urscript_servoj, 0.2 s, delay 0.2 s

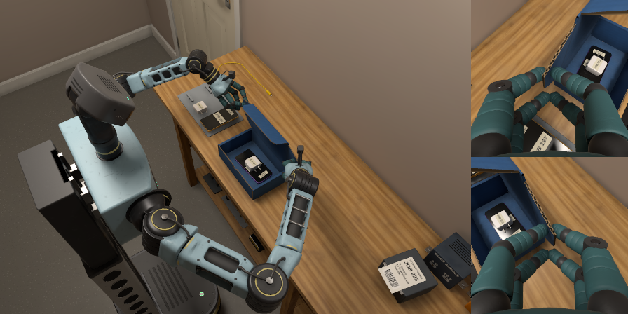R joints 74 65 -81 107 -82 42 -111, 547 -160 164, 41 60 -68, 82 -57 0, 0, tips 18 -8 131, 19 8 132, -19 5 131, -19 -7 131. L joints 31 48 -24 107 -103 68 -114, 546 171 164, 42 -60 -68, -82 -57 0, 3, tips 19 8 131, 19 -11 131, -19 -7 131, -19 7 131. Torso joints 702. Base. Camera 26 -693 1252, 28 50 -82, 85 -53 -3
servoj([1.2933, 1.1342, -1.4082, 1.8629, -1.4389, 0.7311, -1.9455]) # right
rq_move(254) # right
set_thumb([0.018, -0.008, 0.131]) # right
set_index([0.019, 0.008, 0.132]) # right
set_middle([-0.019, 0.005, 0.131]) # right
set_ring([-0.019, -0.007, 0.131]) # right
servoj([0.5367, 0.8311, -0.4200, 1.8683, -1.8052, 1.1893, -1.9885]) # left
rq_move(248) # left
set_thumb([0.019, 0.008, 0.131]) # left
set_index([0.019, -0.011, 0.131]) # left
set_middle([-0.019, -0.007, 0.131]) # left
set_ring([-0.019, 0.007, 0.131]) # left
set_torso([0.702])
set_base([0.000, 0.000, 0.0000])

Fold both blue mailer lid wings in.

servoj([1.3077, 1.1861, -1.4585, 2.1041, -1.9206, 0.7055, -1.3014]) # right
rq_move(255) # right
set_thumb([0.019, 0.008, 0.122]) # right
set_index([0.019, -0.019, 0.115]) # right
set_middle([-0.019, -0.020, 0.115]) # right
set_ring([-0.019, 0.016, 0.116]) # right
servoj([0.4317, 0.8747, -0.4258, 2.1080, -2.0845, 1.1392, -1.5688]) # left
rq_move(255) # left
set_thumb([0.019, -0.010, 0.122]) # left
set_index([0.019, 0.017, 0.116]) # left
set_middle([-0.019, 0.017, 0.116]) # left
set_ring([-0.019, -0.016, 0.117]) # left
set_base([0.000, 0.000, 0.0001])
